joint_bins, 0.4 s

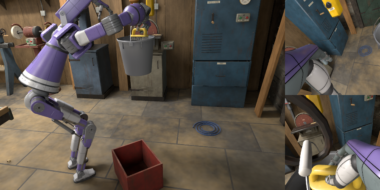R joints -25 125 70 84 138 -55 22, 579 -167 1130, -20 67 -71, 97 24 -5, 13, tips 15 30 124, 21 65 126, 4 52 125, -12 53 122. L joints 153 50 -71 102 89 -105 52, 482 198 1214, 0 0 -100, -100 0 0, 96, tips 15 12 123, 21 -106 124, 4 -106 125, -13 -107 122. Torso joints 346. Camera -215 -1490 1301, 47 79 -41, 85 -53 -6

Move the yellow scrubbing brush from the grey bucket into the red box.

143 152 122 92 105 110 120 1 128 128 128 128 128 128 128 128 128 128 128 128 128 128 128 128 128 128 128 255 128 128 128 128 128 128 128 128 128 128 128 128 128
